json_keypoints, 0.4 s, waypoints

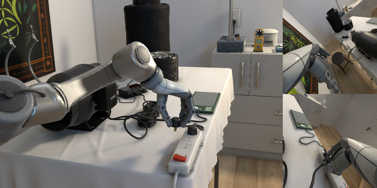R 683 -733 821, 8 -3 -100, 59 -80 7, 19, tips 15 31 133, 26 68 136, 6 64 135, -11 61 131. L 634 -42 1140, 0 0 -100, -100 0 0, 104, tips 9 10 133, 25 -112 135, 6 -113 135, -11 -113 131. Camera -156 -943 1184, 89 33 -31, 33 -94 -5
{"right": {"points": [673.4, -729.0, 940.9, 671.6, -717.2, 819.9, 694.4, -748.4, 822.7], "thumb": [15.4, 31.1, 133.4], "index": [25.7, 67.8, 135.8], "middle": [5.6, 64.4, 135.2], "ring": [-11.0, 60.8, 131.4]}, "left": {"points": [634.7, -42.4, 1259.7, 572.6, -42.2, 1139.8, 696.3, -42.1, 1139.5], "thumb": [8.8, 9.9, 133.1], "index": [24.9, -112.5, 134.8], "middle": [6.5, -112.5, 135.3], "ring": [-11.4, -113.3, 131.3]}}

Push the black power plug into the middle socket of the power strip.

{"right": {"points": [691.7, -651.4, 923.1, 693.1, -649.6, 802.5, 708.4, -668.0, 804.8], "thumb": [17.3, 54.5, 125.6], "index": [22.3, 50.7, 129.8], "middle": [5.8, 56.5, 131.2]}, "left": {"points": [635.1, -42.6, 1259.4, 572.9, -42.4, 1139.6, 696.6, -42.3, 1139.2]}}
